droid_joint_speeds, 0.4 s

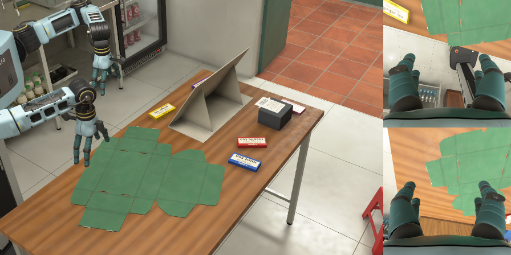R joints 95 23 -86 77 93 -97 -36, 537 -90 1043, 0 0 -100, 0 100 0, 112, tips 19 -66 131, 19 66 131, -19 66 131, -19 -66 131. L joints 106 71 -93 122 -79 97 -38, 395 269 1055, 0 0 -100, 0 -100 0, 112, tips 19 66 131, 19 -66 131, -19 -66 131, -19 66 131. Torso joints 714. Base. Camera 1229 -1019 1984, -28 74 -61, 94 35 0

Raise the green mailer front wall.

[0.00, 0.02, 0.00, 0.01, 0.00, 0.00, -0.01, 0.00, 0.000, 0.000, 0.000, 0.000, 0.000, 0.000, 0.000, 0.000, 0.000, 0.000, 0.000, 0.000, 0.00, -0.02, 0.00, 0.00, 0.00, 0.00, 0.02, 0.00, 0.000, 0.000, 0.000, 0.000, 0.000, 0.000, 0.000, 0.000, 0.000, 0.000, 0.000, 0.000, 0.000, 0.037, 0.171, 0.142]
